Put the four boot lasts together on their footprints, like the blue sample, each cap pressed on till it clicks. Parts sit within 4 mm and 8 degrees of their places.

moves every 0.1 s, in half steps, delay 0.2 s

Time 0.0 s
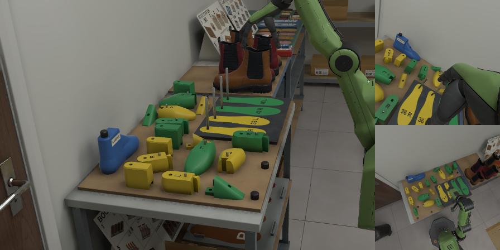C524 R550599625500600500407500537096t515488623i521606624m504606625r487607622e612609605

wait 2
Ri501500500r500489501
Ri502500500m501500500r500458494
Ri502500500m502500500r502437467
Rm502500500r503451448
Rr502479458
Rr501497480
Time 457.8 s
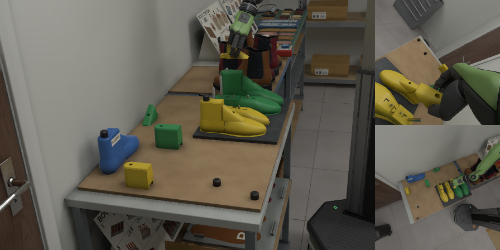C524 R532613656467594512470501405029t517525624i524569625m507569625r490543556e553506716

R500510500e500508498
R500522498e500522498
R500534498e500534498
R500542498e499540496
R500552500e498542490
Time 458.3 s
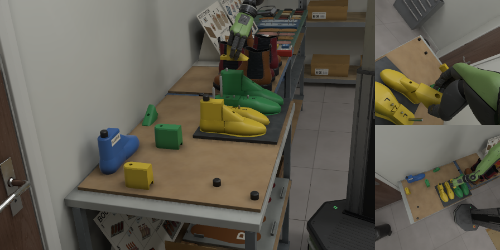C524 R532616656467594512470501405029t517525624i524569625m507569625r490543556e553510716

R502558500e497544484
R502556498e497544486
R502552498t505544478e498544492
R500550498e500546498
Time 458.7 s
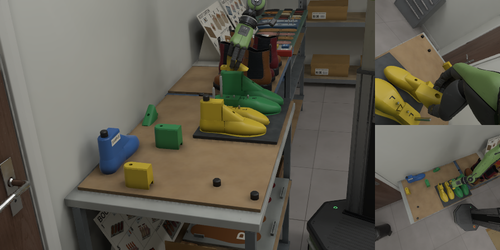C524 R532627657468594513469503405029t517525624i524569625m507569625r490543556e553520713

R500548500e500546502
R500550500e500546498
R502550498e500544498
R502548498e500544500
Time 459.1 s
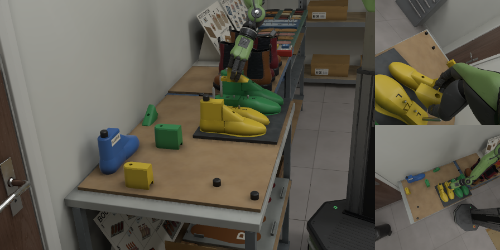C524 R532637657468594513469503405029t517525624i524569625m507569625r490543556e553530714

R502548498e500546500
R502548498e500546498
R500550498e499544496
R500550498e500546498
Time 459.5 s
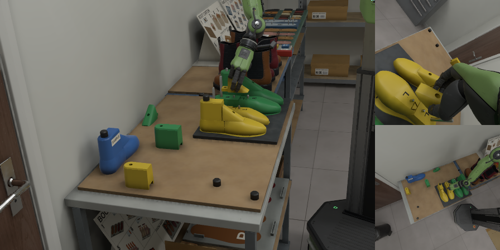C524 R532647657468594513469503405029t517525624i524569625m507569625r490543556e553540714

R500550498e500546498
R502546498e501546504
R502538500e503548514
R502526500e503536514
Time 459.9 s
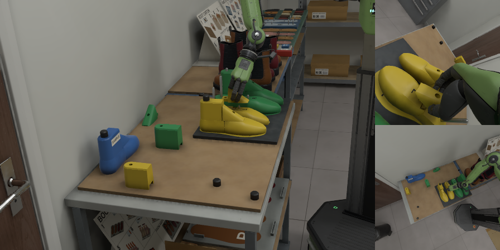C524 R532657656468594513469503405029t517525624i524569625m507569625r490543556e553550714

R500512500e501516506
hold
hold
hold
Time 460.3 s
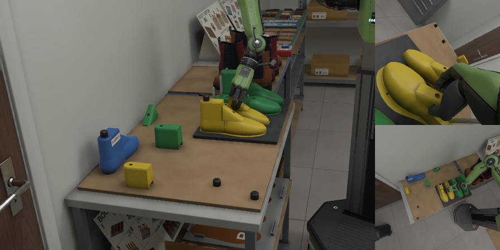C524 R532662656467594512470501405029t517525624i524569625m507569625r490543556e553555715

hold
R500500502500498500500
R503500504500496500500
R503500506500494500500
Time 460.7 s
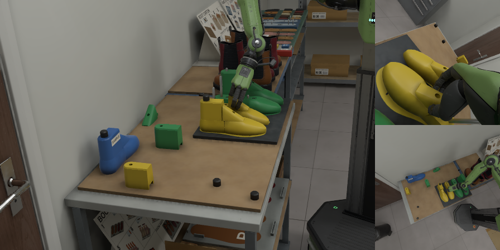C524 R532661656467594512470501405029t517525624i524569625m507569625r490543556e553555716

R505500505500494500500t504544479i496476491
R503500504
hold
R500500502500500500500
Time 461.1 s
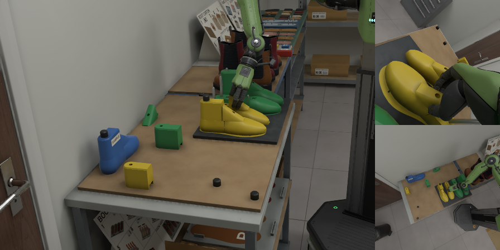C524 R532661657466594510473501404029t517525624i523569625m507569625r490543556e554556719

hold
hold
R500502500502502500500
R500504498504504499500
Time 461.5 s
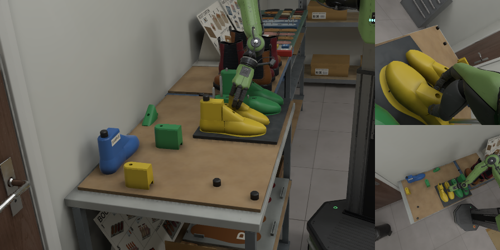C524 R532661657466594510473501404029t517525624i523569625m507569625r490543556e554556720

R502504498
R502502500
hold
hold
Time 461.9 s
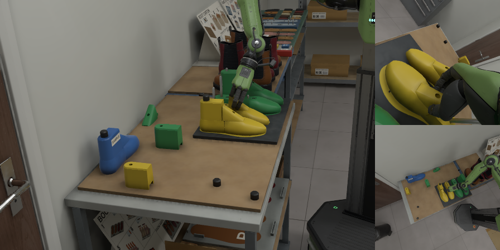C524 R532662657467593512472502404029t516525624i523569625m507569625r490543556e553555716

Rt502534487i499481494m498483493
Rt500512497i500494498m499494498
Rt500499500i500501500m500501500
Rt500498500i499502500m501502500
Rt500497500i499503500m501503500
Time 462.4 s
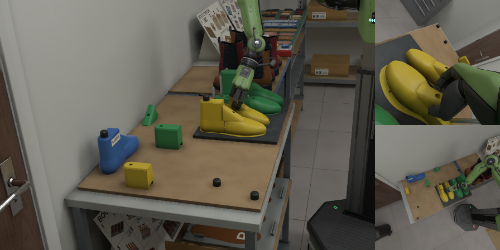C524 R532662657467593512472502404032t516524624i524570625m506570625r490543556e553555717

Rt500497500i499504500m501504500
Rt500490500i500510500m500510500r500498504
Rt499493500i501506500m499506500r500497506
Ri501502500r500498508
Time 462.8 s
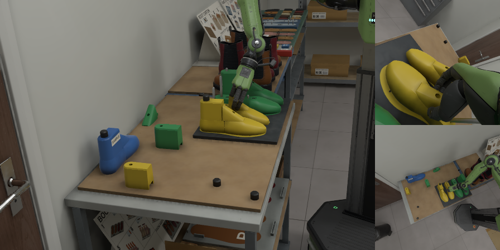C524 R532662657467594512472502404043t516519624i523576625m507576625r490542557e553555716

Rt499500500
Rr500500504
hold
hold
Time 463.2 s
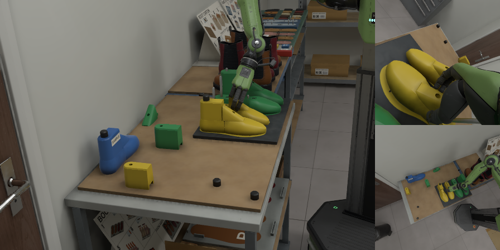C524 R532662657467594512472502404049t515515624i524579625m506579625r490540566e553555716

R500496500
R500484500e500484500
R500466500e500468502
R500450500e502458508
R502442500e503456514
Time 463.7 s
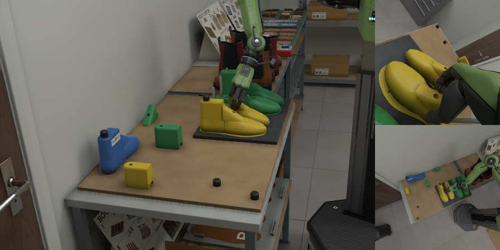C524 R532659657467594512472502404049t515515624i524579625m506579625r490540566e553552716

R502442502e503456514
R500448502e501456506
R498454502e500454498
R500466500e497456486
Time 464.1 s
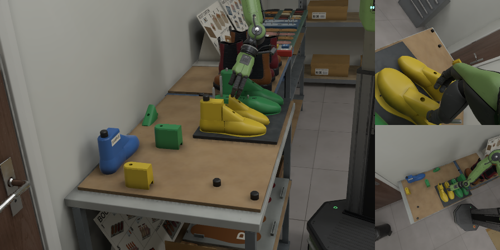C524 R532648657466593511472501404049t515515624i524579625m506579625r490540566e554542718

Re498474490
R500496500
hold
hold
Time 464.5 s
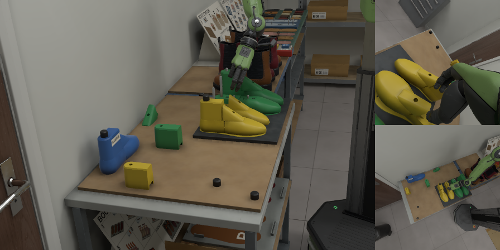C524 R532643657467593512472502404049t515515624i524579625m506579625r490540566e553536717

hold
B500500501
B500500508
B500500521
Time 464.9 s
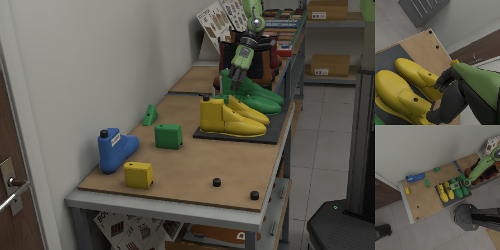C524 R532643657466593512472502404049t515515624i524579625m506579625r490540566e553537717

B500500538
R501500496 B500500552
B500500563
R503498495 B500500570
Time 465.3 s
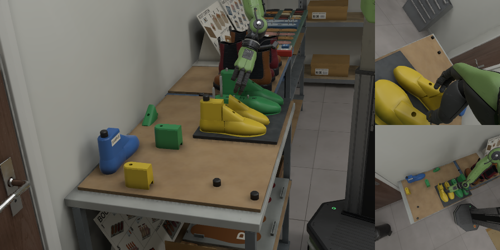C524 R536643643466594508481502402049t515515624i524579625m506579625r490540566e551536704

B500500574
B500500574
B500500571
B500500563
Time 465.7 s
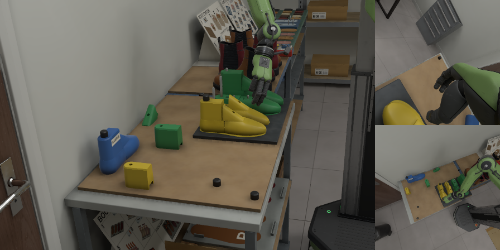C524 R549643614465594501502502400049t515515624i524579625m506579625r490540566e551536676

B500500553
B500500540
R498500502500500498500 B500500525
B501500509
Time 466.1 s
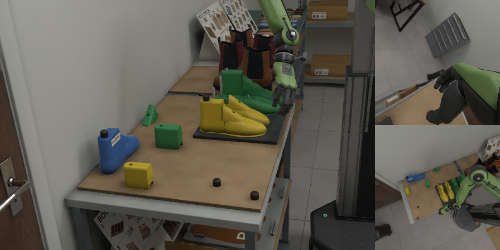C524 R563643593465593496518502402049t515515624i524579625m506579625r490540566e554536656

R497500505 B508500495
B520500484
B534499474
B546499465
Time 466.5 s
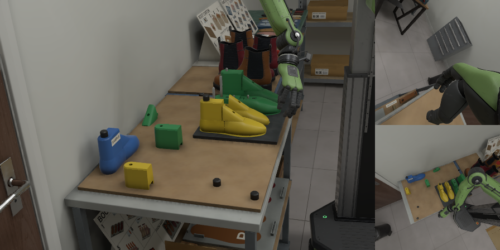C524 R562643592465594495518501402049t515515624i524579625m506579625r490540566e553537654

B555498459
R497502496 B561497454
B564497452
B564497454
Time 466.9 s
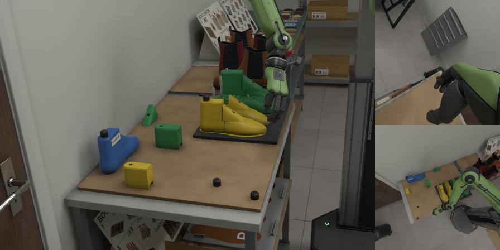C524 R546643583465594499507502400049t515515624i524579625m506579625r490540566e545537647

B561498456
B554498460
B545498466
B533499475
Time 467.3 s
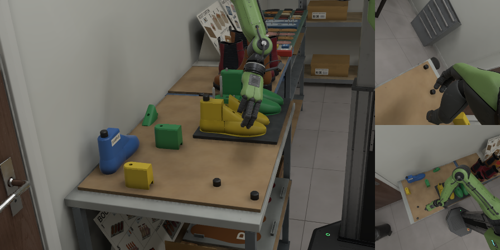C524 R528644576466594504494502400049t515515624i524579625m506579625r490540566e535537640

B520499486
R505496503 B508500495
hold
hold
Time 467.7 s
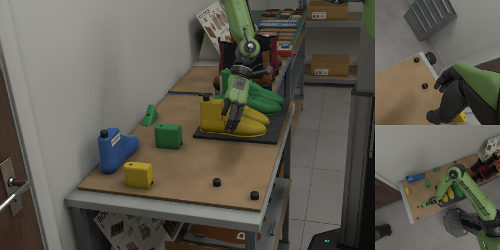C524 R520644575466594506489502401049t515515624i524579625m506579625r490540566e531537638

hold
hold
hold
hold
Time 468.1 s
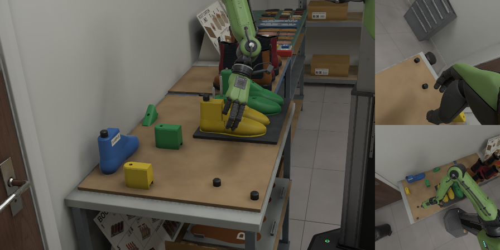C524 R521643575466594506489502401049t515515624i524579625m506579625r490540566e531537638

hold
R479502508496510499500t500498500i500502500m500501500
R454508515493520497500
R435512523491528496500t500499500
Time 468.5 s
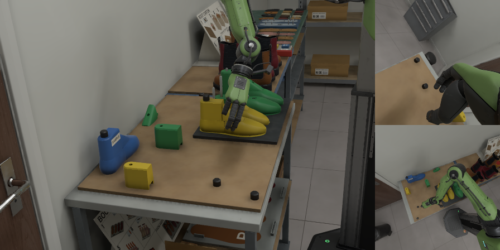C524 R519644576466594506486501401050t515514624i524579625m506579625r490540566e531537639

R426512527489534494500
R423512533489536494500
R424512539489536496500
R425512545489536496500
